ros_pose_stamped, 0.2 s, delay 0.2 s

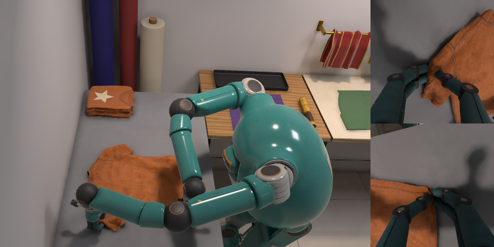R 320 136 17, 0 -29 -96, -3 96 -29, 0, tips 0 -8 146, 12 8 146, -12 8 146. L 639 172 21, -10 -28 -95, -32 -90 30, 13, tips 0 15 145, 12 -15 146, -12 -15 146. Base. Camera 484 1099 1290, -9 -76 -65, -100 5 9
right_pose: {position: {x: 0.3200, y: 0.1356, z: 0.0174}, orientation: {x: 0.013, y: -0.989, z: 0.149, w: 0.002}}
right_gripper: {position: 0.0000}
right_thumb: {thumb_x: 0.0000, thumb_y: -0.0079, thumb_z: 0.1462}
right_index: {index_x: 0.0115, index_y: 0.0080, index_z: 0.1463}
right_middle: {middle_x: -0.0115, middle_y: 0.0078, middle_z: 0.1462}
left_pose: {position: {x: 0.6389, y: 0.1724, z: 0.0205}, orientation: {x: 0.975, y: -0.166, z: -0.026, w: 0.148}}
left_gripper: {position: 0.0130}
left_thumb: {thumb_x: 0.0000, thumb_y: 0.0151, thumb_z: 0.1451}
left_index: {index_x: 0.0115, index_y: -0.0149, index_z: 0.1462}
left_middle: {middle_x: -0.0115, middle_y: -0.0152, middle_z: 0.1461}
base: {forward: 0.0000, left: 0.0000, turn_left: 0.000}

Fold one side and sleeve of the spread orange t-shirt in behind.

right_pose: {position: {x: 0.3190, y: 0.1350, z: 0.0149}, orientation: {x: 0.013, y: -0.989, z: 0.150, w: 0.003}}
right_thumb: {thumb_x: 0.0000, thumb_y: -0.0056, thumb_z: 0.1458}
right_index: {index_x: 0.0115, index_y: 0.0010, index_z: 0.1461}
right_middle: {middle_x: -0.0115, middle_y: 0.0006, middle_z: 0.1460}
left_pose: {position: {x: 0.6395, y: 0.1728, z: 0.0191}, orientation: {x: 0.975, y: -0.166, z: -0.026, w: 0.148}}
left_gripper: {position: 0.0011}
left_thumb: {thumb_x: 0.0000, thumb_y: 0.0087, thumb_z: 0.1451}
left_index: {index_x: 0.0115, index_y: -0.0085, index_z: 0.1462}
left_middle: {middle_x: -0.0115, middle_y: -0.0089, middle_z: 0.1461}
base: {forward: -0.0001, left: 0.0000, turn_left: 0.000}
